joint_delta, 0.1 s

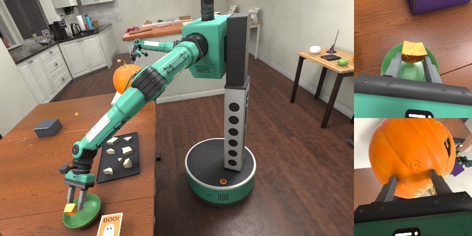R joints 66 18 -38 45 -87 95 -46, 767 -144 1003, -13 76 -64, -87 23 44, 71. L joints 65 94 -107 69 -127 48 99, 292 963 857, -8 67 -73, 100 6 -5, 45. Torso joints 672. Base. Camera -325 1177 1489, 42 -73 -54, -90 -42 -12

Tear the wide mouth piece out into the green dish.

R500496499497501501498499 L499498499499499498503498 B500500500
